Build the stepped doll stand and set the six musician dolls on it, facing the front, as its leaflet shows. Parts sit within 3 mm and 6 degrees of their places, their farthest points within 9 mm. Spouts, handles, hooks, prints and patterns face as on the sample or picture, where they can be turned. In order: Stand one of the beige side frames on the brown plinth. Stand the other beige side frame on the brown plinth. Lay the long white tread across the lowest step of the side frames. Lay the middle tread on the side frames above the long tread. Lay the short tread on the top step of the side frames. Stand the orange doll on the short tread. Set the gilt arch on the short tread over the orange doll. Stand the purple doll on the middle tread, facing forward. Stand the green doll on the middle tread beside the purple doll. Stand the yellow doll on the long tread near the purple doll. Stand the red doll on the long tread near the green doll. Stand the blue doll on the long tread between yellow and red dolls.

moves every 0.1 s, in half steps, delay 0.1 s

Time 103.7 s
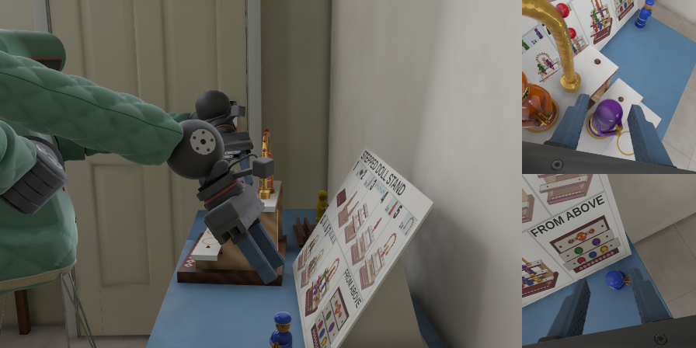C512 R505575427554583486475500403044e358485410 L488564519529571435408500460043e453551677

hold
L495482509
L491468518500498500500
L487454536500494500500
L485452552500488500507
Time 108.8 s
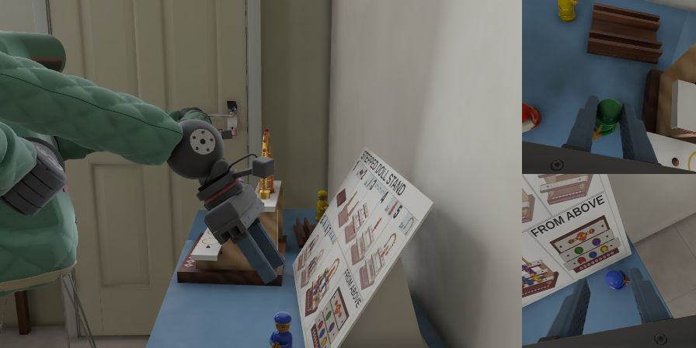C512 R505575427554583486474500403044e358486410 L489581581569572497496500400025e440547706

L498396461501488498500e524434441
L498404454500488500500e525442433
L498414437500488500500e530442415
L496432419500488500500e531442401
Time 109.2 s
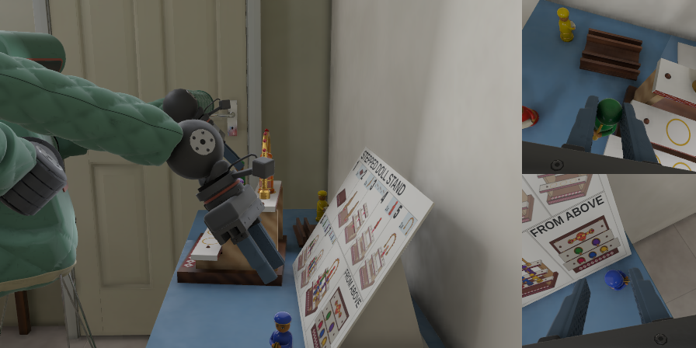C512 R505575427554583486474500403044e358486410 L489560571569572503505500400025e445533692

L497464407500488500500e522422391
L498486399501490498500e520432384
L502508409501492498500e523472393
L507524430500494500500e524508415
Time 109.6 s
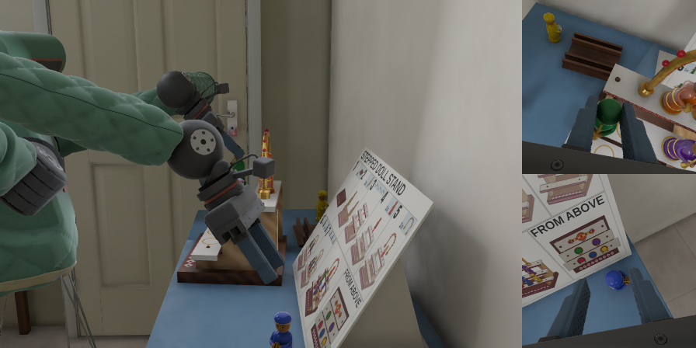C512 R505575427554583486474500403044e358486411 L489554551569572510513501401025e450520669

L513530460498496499500e518520447
L512528485e511520476
L504514500
L497502501500500500500
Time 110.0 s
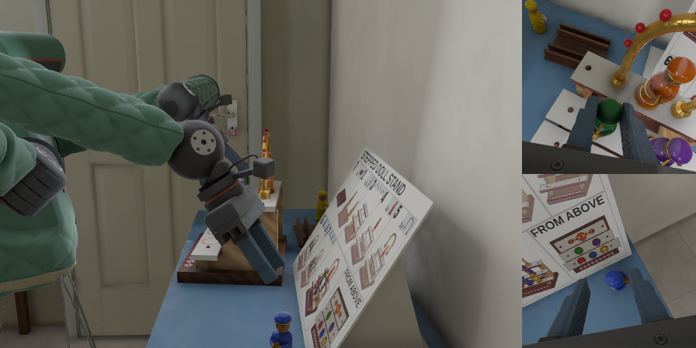C512 R505575428554583486475500403044e358486411 L492561543568572511515500401025e452523663

hold
hold
L499504502500498500500
L499512502499498502500
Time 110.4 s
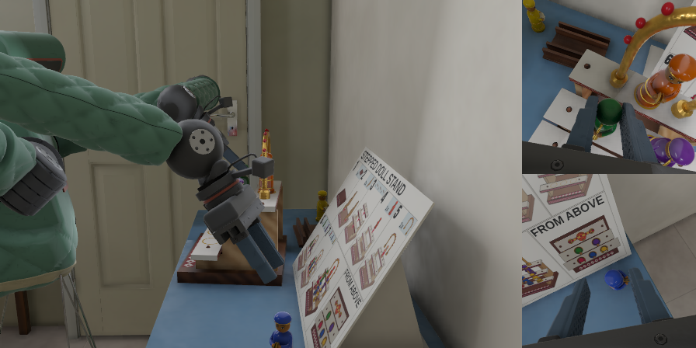C512 R505575427554583486474500403044e358486411 L492561543568572511515501401025e452523663

L497514501
L496510500
L496504500
hold
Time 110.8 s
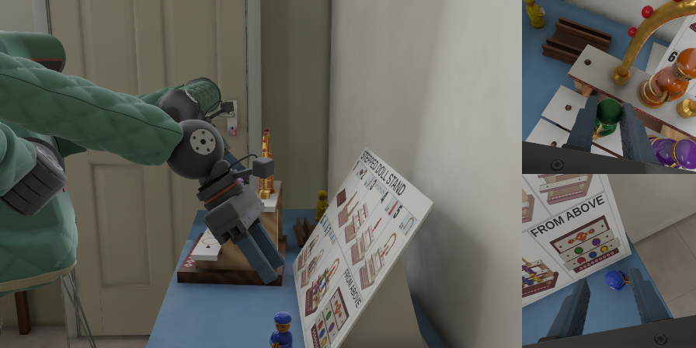C512 R505575427554583486475500403044e358486411 L492564543568573512516501401025e453525663

hold
L497498501498500499519
hold
hold
hold
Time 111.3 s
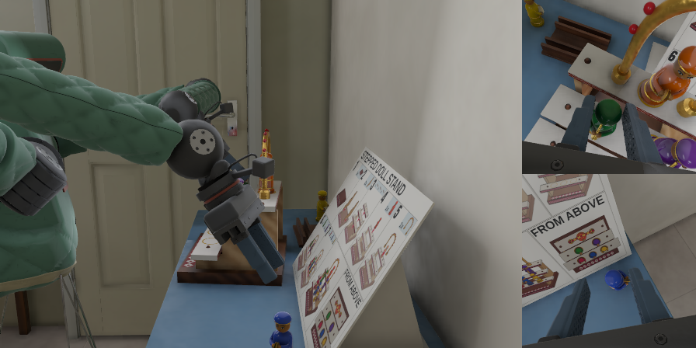C512 R505575427554583486475500403044e358486411 L492564543568573511516500401044e453525663

L497496501
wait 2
L491484501
L485468501500498500500
L479446505500496500500e482436491
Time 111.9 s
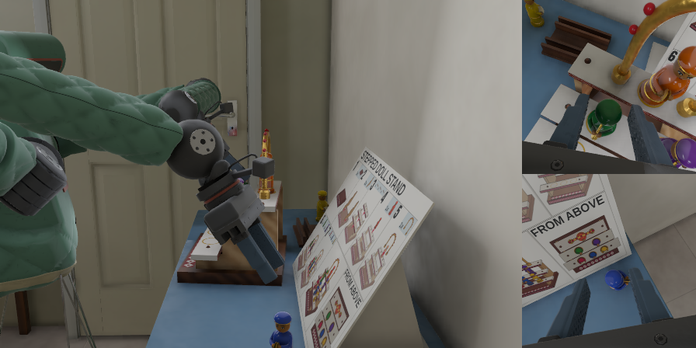C512 R505575427554583486475500403044e358486411 L491563543568573511516500401044e452523663

L484432513500494500494e474416496
L514434537501486498500e473430509
L549454563500476500500e470436517
L569466577500472500500e473450520
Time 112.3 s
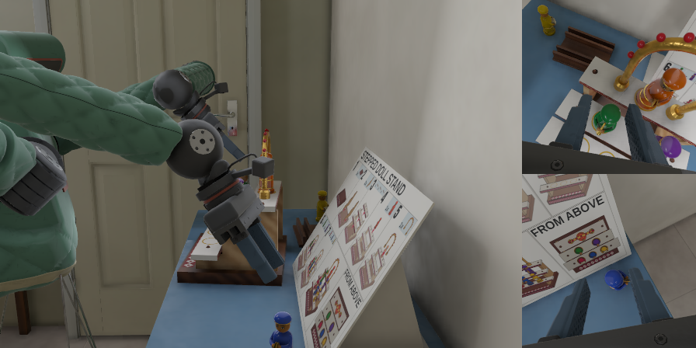C512 R505575427554583486474500403044e358486411 L492551548567572517524500403038e446507666

L573468579501470498500
L572476576501470498500
L570480576501472498500e495494509
L569488577501472498500e484468503
